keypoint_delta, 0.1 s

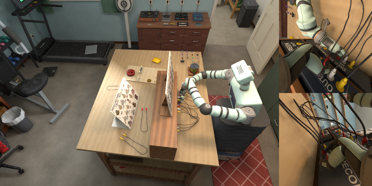R 315 1367 1019, -48 79 -37, -10 -47 -88, 3, tips 14 28 90, 15 48 92, 5 38 52. L 312 1251 1028, -46 81 -36, -15 -47 -87, 2, tips 15 -28 91, 15 -48 92, 6 -38 53. Base. Camera 1413, -5 76 65, 100 6 0

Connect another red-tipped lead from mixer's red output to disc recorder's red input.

R497500500500497496501501503t500504498i501496498m500500500 L496499500502503504501499496t501495498i501505497m500500500 B500500500
